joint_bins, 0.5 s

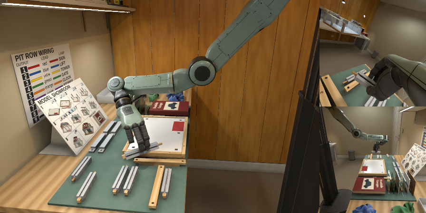R joints -5 35 50 45 -111 -103, 551 177 132, -25 12 -96, -45 87 23, 18, tips 19 37 148, 31 75 150, 8 75 149, -14 52 68. Torso joints 843. Base. Camera 329 914 581, 19 -92 -36, -98 -19 -3

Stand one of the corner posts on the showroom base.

153 116 136 160 133 183 7 128 128 128 128 128 128 128 128 128 128 128 128 128 128 128 128
